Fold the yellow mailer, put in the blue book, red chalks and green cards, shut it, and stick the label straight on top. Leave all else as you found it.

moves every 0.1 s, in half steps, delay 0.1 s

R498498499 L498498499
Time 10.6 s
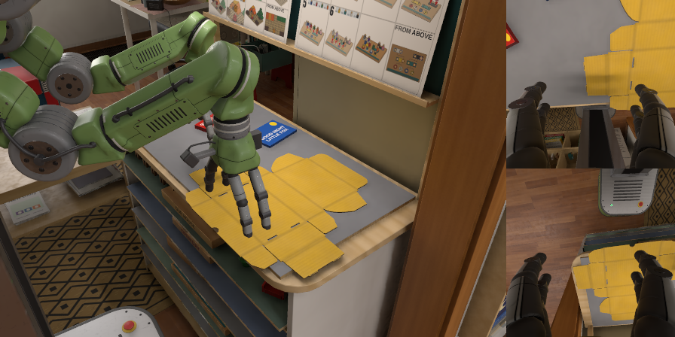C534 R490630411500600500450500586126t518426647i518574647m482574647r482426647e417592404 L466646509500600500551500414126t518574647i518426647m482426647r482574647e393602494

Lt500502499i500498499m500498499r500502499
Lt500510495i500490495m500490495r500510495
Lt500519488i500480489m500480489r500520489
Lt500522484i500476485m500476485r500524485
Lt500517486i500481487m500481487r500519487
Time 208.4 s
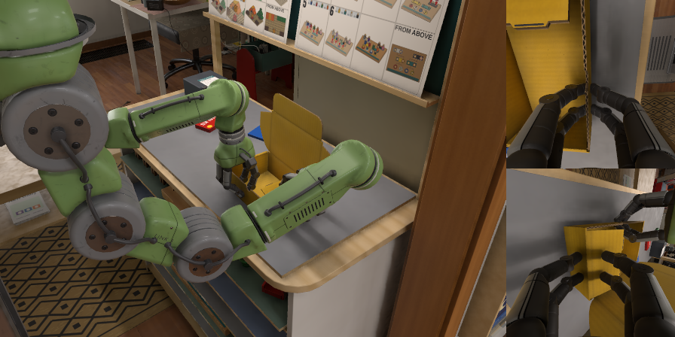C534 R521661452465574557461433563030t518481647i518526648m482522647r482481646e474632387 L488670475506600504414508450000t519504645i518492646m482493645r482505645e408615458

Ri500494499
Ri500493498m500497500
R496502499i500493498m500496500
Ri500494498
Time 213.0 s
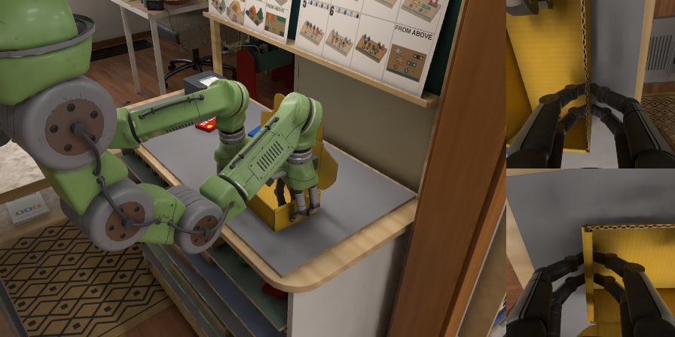C534 R521671453500600500446500584005t518489645i518509644m482509644r482489644e469631402 L488670475507600504414508450000t519504645i518492646m482493645r482505645e409615457

Ri499497499r499506498
Rm499496499
Ri499497499m499496499r499505499
Rt500502499m499497499r499505499
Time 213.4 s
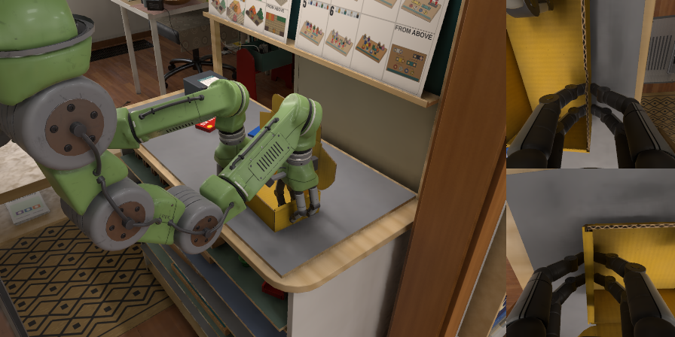C534 R521671453501600500446500584006t519488644i518510644m482510644r482489644e469631401 L488670475507600504414508450000t519504645i518492646m482493645r482505645e409615457

Ri499497500m499497499r499505499
R498498499500500500500m499497499
R498498499i499497499m499497499r499505498
Ri499497499m499497499r499505498
Ri499497499m499497499r499505498
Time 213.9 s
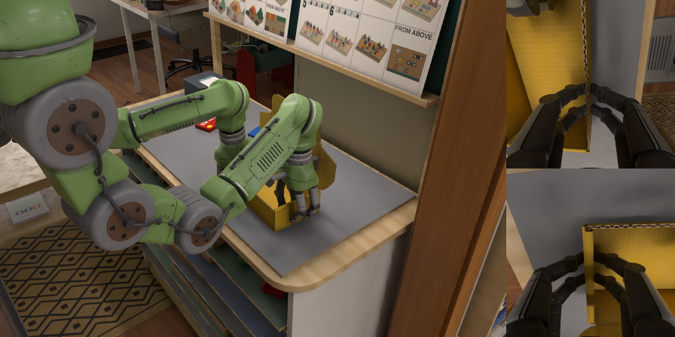C534 R521671453500600500446500584006t519488644i518511645m482510645r482488645e468631401 L488670475506600504414508450000t519504645i518492646m482493645r482505645e409615457

Ri499497499m499497499r499505499
R498498499i499497499m499497499r499505499
Ri499497499m499497499r499505498
Ri499497499m499496499r499505498
Ri499497499m499496499r499505498 Lt500473481i500542464
Rt500502500i499497499m499497499r499504499 Lt500479487i500535475m500531479r500471482
Rt500501500i500499500m500499500r500501500 Lt500493496i500513493m500511494r500490495
Rt500499500i500501500m500501500r500499500 Lt500502500i500499500m500499500r500501500
Ri500501500r500499500 Lt500502500i500498500m500498500r500502500
Rt500498500i500502500m500502500r500498500 Lt500502500i500498500m500498500
Rt500497500i500503500m500503500r500498500 Lt500502500i500498500m500498500r500502500
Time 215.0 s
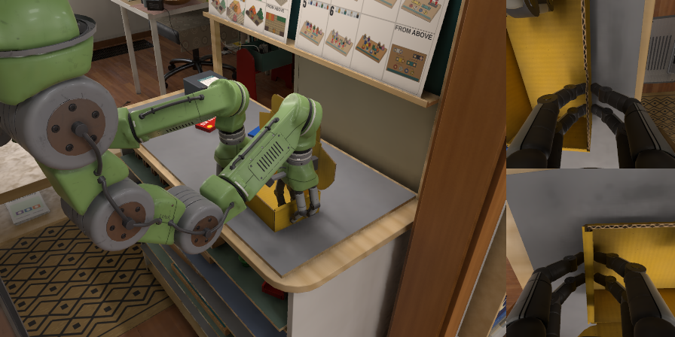C534 R521671453500600500446500584009t519487645i518512645m482512645r482487645e468631401 L488670475507600504414508450002t519507646i518489646m482491646r482508646e409615457

Rt500494500i500508500m500508500r500494500 Lt500506500i500495500m500495500r500505500
Rt500491501i500512501m500511501r500490501 Lt500512500i500490500m500489500r500512500
Rt500492501m500510501r500490501 Lt500516501i500485501m500485501r500516501
Rt500494501i500507501m500507501r500493501 Lt500518501i500483501m500482501r500518501
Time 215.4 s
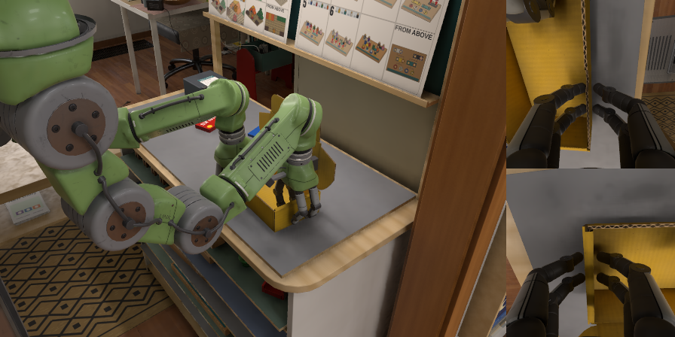C534 R521671453500600500446500584026t519479645i518521646m482520646r482480645e468631401 L488670475507600504414508450018t519516646i518482646m482483646r482516646e408615457

Rr500496501 Lt500518500i500482500m500481500r500518500
Rt500498501 Lt500518500i500481500m500481500r500519500
Lt500518500i500481500m500481500r500519500
Lt500518500i500481500m500481500r500519500
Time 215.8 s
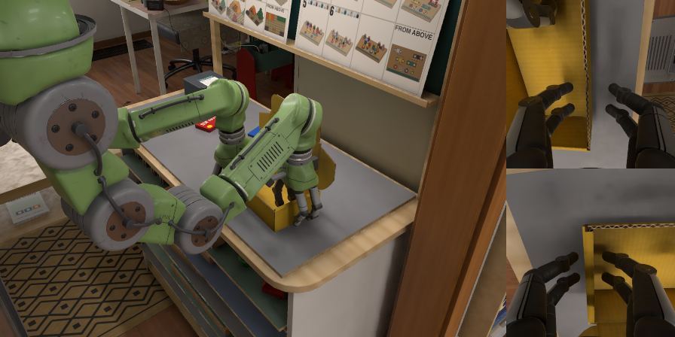C534 R521671453500600500446500584035t519474646i518525646m482525646r482475646e468631401 L488670475507600504414508450064t519539647i518460647m482461647r482538647e408615457

Lt500517500i500482500m500481500r500518500
Lt500516500i500482499m500482499r500518499
Lt500515500i500482499m500482499r500518499
Lt500517499i500482497m500482498r500518498
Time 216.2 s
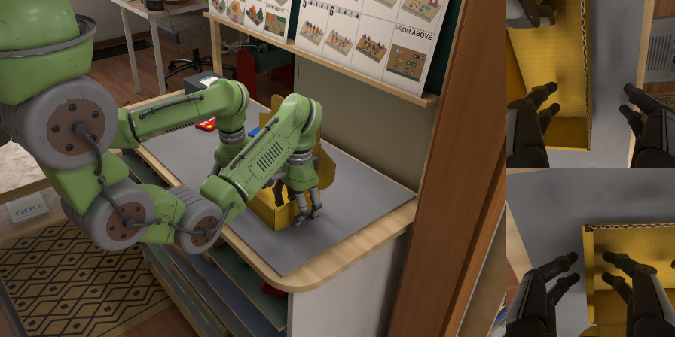C534 R521671453500600500446500584035t519474647i518525646m482525646r482474646e468631401 L488670475507600504414508450109t519562647i518437647m482437647r482562647e408615457

Lt499516496i500484494m500484495r500517495
Li500491496m500491496r500511496
Lt500507497
Lm500498499r500502499
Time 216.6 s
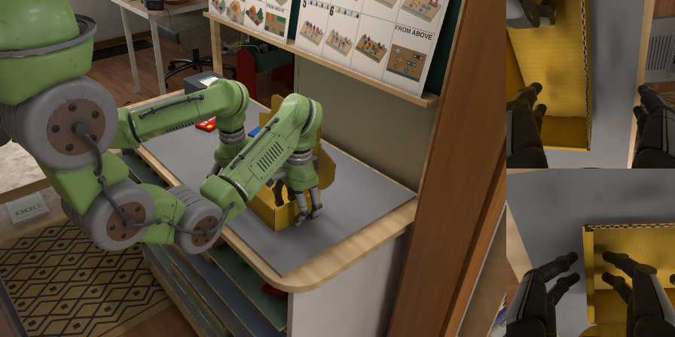C534 R521671453500600500446500584035t519474647i518525646m482525646r482474646e468631401 L488670475507600504414508450126t518580643i518419642m482420643r482580643e408615457

Lt500501500
Lt500499500
hold
hold
L498496499
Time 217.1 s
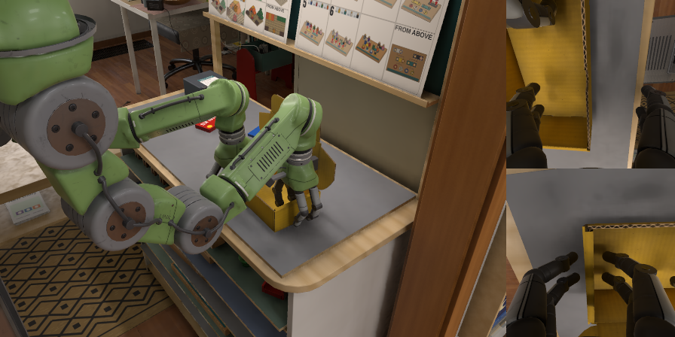C534 R521671453500600500446500584035t519474647i518525646m482525646r482474646e468631401 L488670475507600504414508450126t518581643i518419642m482419642r482581642e408615457

R498490499 L498476499
R496478499 L498456499
R497458497 L499446498
R497442497e507458506 L498444501499504502500
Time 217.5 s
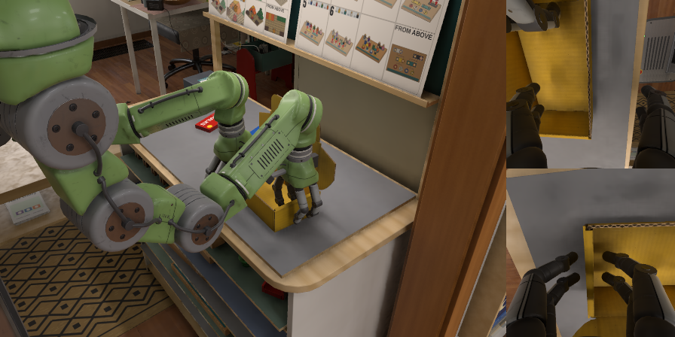C534 R521667453501600500446500584036t519474647i518525646m482525646r482474646e469629402 L488663475507600504414508450126t518581642i518419642m482419642r482581642e409612458

R501432498e503468503 L492442521501520502500e512486510
R502430494e506436502 L485446544501540502500e512500516
R510432480498504501500 L479468558501556504500
R521426464499506502500 L481478567503564505500
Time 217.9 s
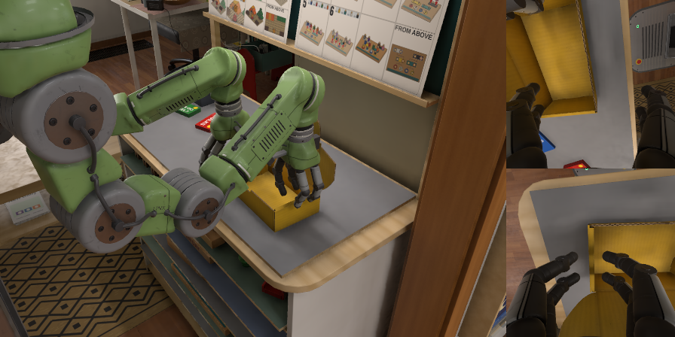C534 R522652451500600500447500585036t519474647i518525646m482525646r482474646e470617402 L486652483506600503404507474126t518581642i518419642m482419642r482581642e410610460

R534446439500508500500 L476498568502566507500
R548458422500510500500 L478496569503566505500
R553472409500512500500 L478496569503566505500
R554476407500514500500 L478496569501566502500
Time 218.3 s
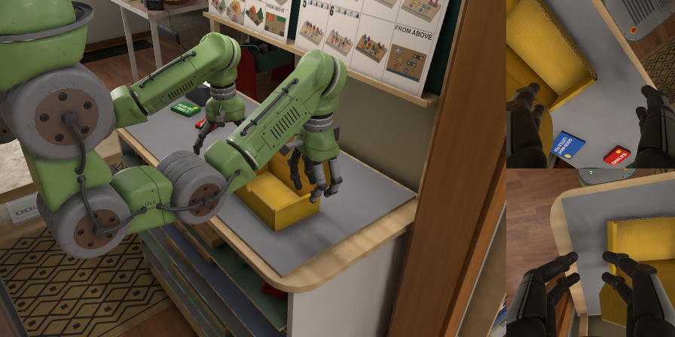C534 R532643437500600501453499588036t519474647i518526646m482525646r482474646e472609395 L481651497503600502402503522126t518581642i518419642m482419642r482581642e411611466

R554478407498514499500 L478496569501566502500
R554478407498514499500 L479498573503566503500
R552478407498514499500 L490496587506566502500
R554478405498514499500 L505496599509560498500e528498548
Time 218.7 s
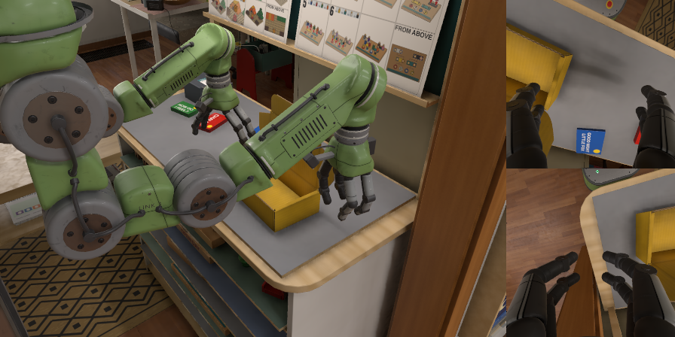C534 R544639417500600501462499593036t519474647i518526646m482525646r482474646e478604389 L477651513502600501424501565126t518581642i518419642m482419642r482581642e414612473

R554478405498514499500 L536498606515536492500
R551478411498512499500 L564500608523508486500
R543482425498510499500 L586498606526486481500
R530488446501508498500 L596500599526474476500
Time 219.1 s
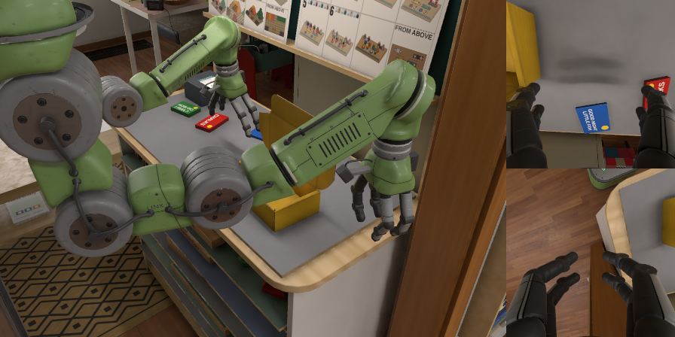C534 R555635399499600500471500596036t519474647i518526646m482525646r482474646e485600383 L489651536510599513432497573126t518581642i518419642m482419642r482581642e423611484

R515492471 L597510595523470471500e550494535
Re493462496 L591524589522474473500
R496496499498500499500 L563542564516482482500e529496521
L535546537510492488500e517504513
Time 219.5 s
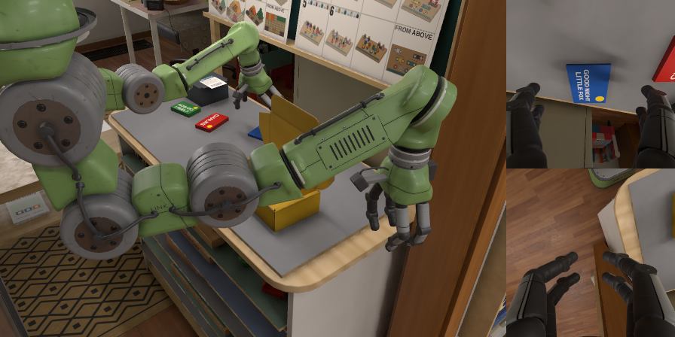C534 R558634396500600500472500596036t519474647i518526646m482525646r482474646e485595381 L507656555520594528420499560126t518581642i518419642m482419642r482581642e433606491

L509542513
L505508504
hold
hold
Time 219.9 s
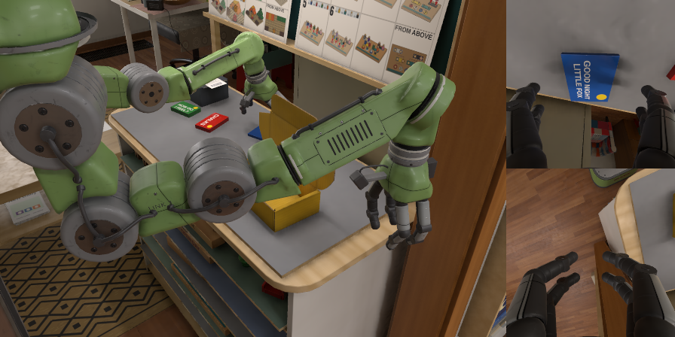C534 R557634396500600500472500596036t519474647i518526646m482525646r482474646e485595381 L508661557522593530420500560126t518581642i518419642m482419642r482581642e433608492

L499506502t500497501i500502501m500502501r500498501
L503518505t500491504i500508504m500507504r500492504
L505528510t500489504i500511504m500511504r500489504
L507534510i500510503m500510503r500490503
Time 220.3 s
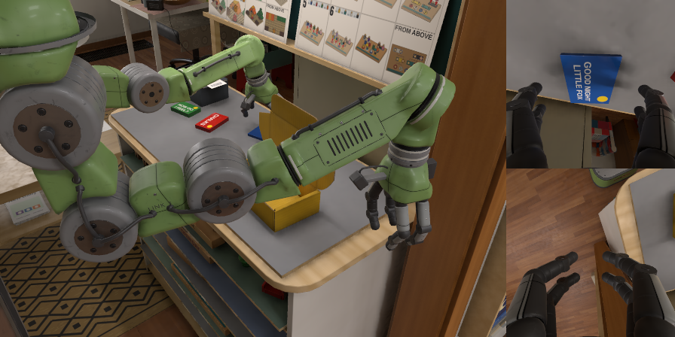C534 R557634396500600500472500596036t519474647i518526646m482525646r482474646e485596381 L509665558522593530420500559126t518573646i518425645m482425645r482575645e434608492

L507538512t500495501i500507502m500507502r500493502
L505536512t500504499i500508503m500508503r500492503
L504528509t500492502i500526504m500526504r500474504
L503520505501502498500t500502500i500500499m500500499r500500499
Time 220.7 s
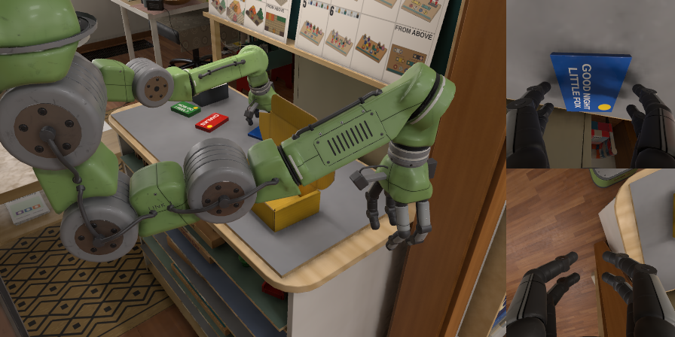C534 R557634396500600500472500596036t519474647i518526646m482525646r482474646e485596381 L511672561522593530420500559115t518570647i518439649m482439649r482561649e436605495

L501510502t500498500i500495498m500495498r500505498
Li500488497m500487497r500513497
Li500488497
R499500502 Li500488497
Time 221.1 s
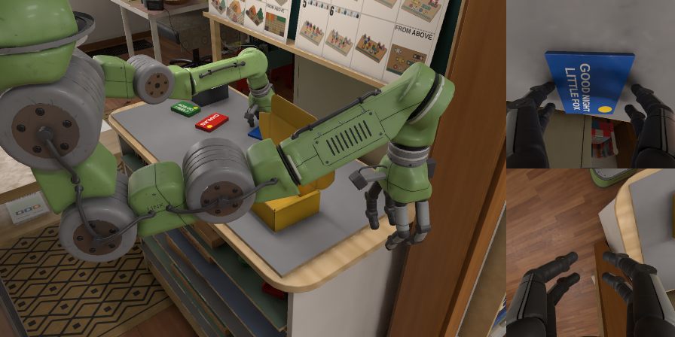C534 R557634396500600500472500596036t519474647i518526646m482525646r482474646e485596381 L512673561523593529420501560119t518568647i518434647m482433647r482567647e437605496

Lt500494500i500500499m500502500r500498500
Lt500487500i500512501m500508500r500492500
Lt500485500i500515501m500512500r500489500
Li500514501m500511500r500489500
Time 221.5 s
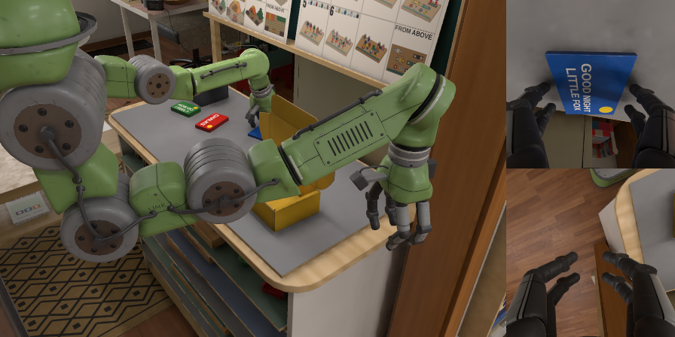C534 R557634396500600500472500596036t519474647i518526646m482525646r482474646e485596381 L512673561522593530420500560108t518561646i518437646m482440647r482560647e437605495

Lt500493501i500512501m500504500r500496500
Lt500494501i500507501m500504500r500496500
Lt500494501i500507501m500504500r500496500
Lt500502501i500505501m500503500r500497500
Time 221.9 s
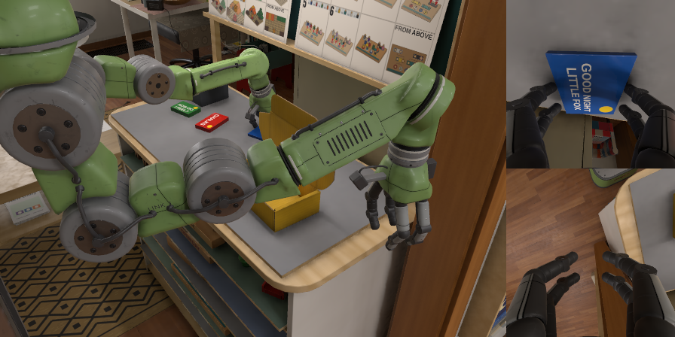C534 R557634396500600500472500596036t519474647i518526646m482525646r482474646e485596381 L512673561523593530420500560098t518556647i518442646m482447647r482553647e437605496

Lt500498501i500513501m500508500r500492500
Lt500492501i500520501m500515500r500485500
Lt500489501i500520501m500515500r500485500
Lt500486500i500524499m500516498r500484498
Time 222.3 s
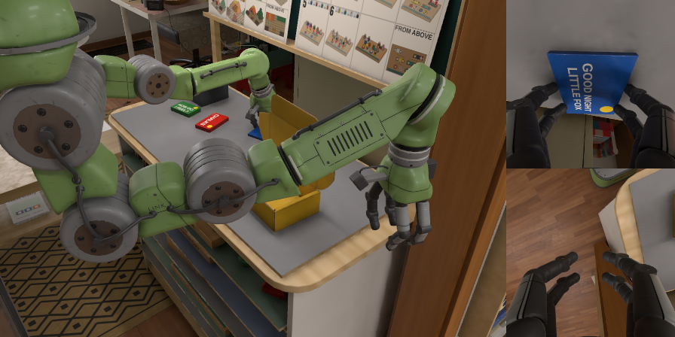C534 R557634396500600500472500596036t519474647i518526646m482525646r482474646e485596381 L512673561523593530420500560096t518557647i518445646m482460647r482540647e437605495

Lt500485500i500523500m500509499r500491499
Lt500488500i500519500m500501500r500499500
Lt500490500i500516500m500494501r500506501
Lt500496500i500509500m500487501r500513501
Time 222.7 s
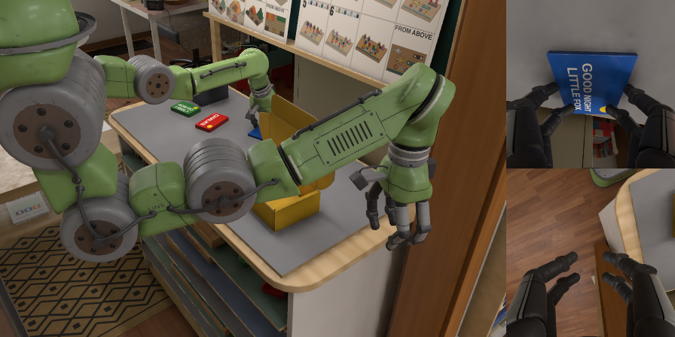C534 R557634396500600500472500596036t519474647i518526646m482525646r482474646e485596381 L512673561523593529420501560095t518556646i518445646m482466646r482534646e437605496

L492504498
L488504492
L479504486
L467504478
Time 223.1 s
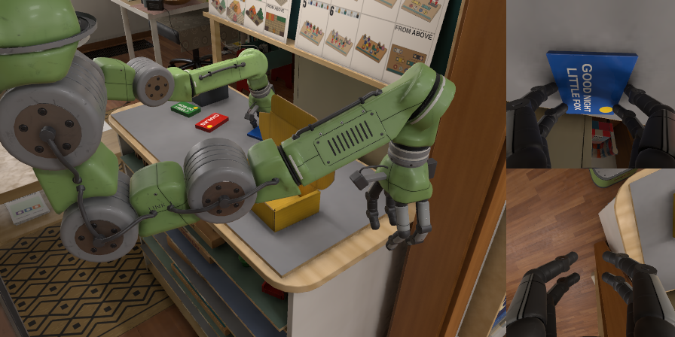C534 R557634396500600500472500596036t519474647i518526646m482525646r482474646e485596381 L511673560523593530420501560096t518556646i518444646m482455647r482545647e435607494

L458504471
L454504470
L456502471
L464502475
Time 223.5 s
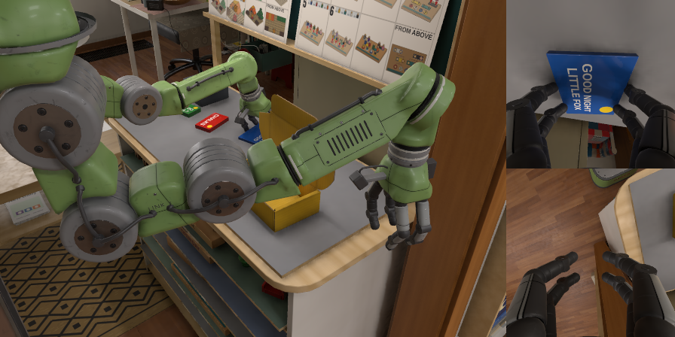C534 R557634396500600500472500596036t519474647i518526646m482525646r482474646e485596381 L503673555523593530420501560096t518556646i518445646m482455647r482545647e427617488

L472502482
L484502489
hold
hold
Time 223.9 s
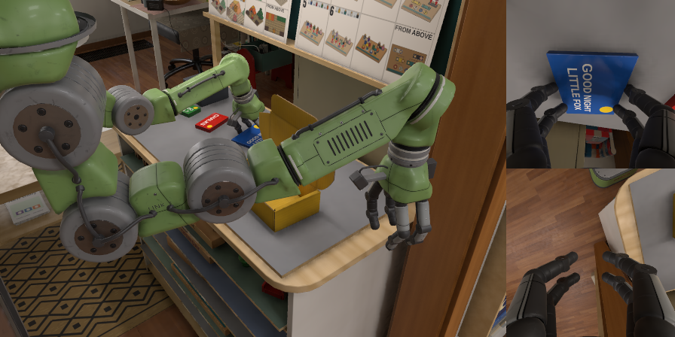C534 R557634396500600500472500596036t519474647i518526646m482525646r482474646e485596381 L500673552523593530420501560097t518557646i518445646m482455647r482545647e424619486

Lt500496501i500507501
Lt500499500i500502500
Lt500501500i500499500
Li500498500m500498500r500502500
Lt500502500i500498500m500497500r500503500
Lt500502500i500497500m500496500r500504500
L497502497t500504500i500494500m500492500r500508500
Lt500506500i500487500m500486500r500514500
Lt500510500i500480500m500482500r500517500
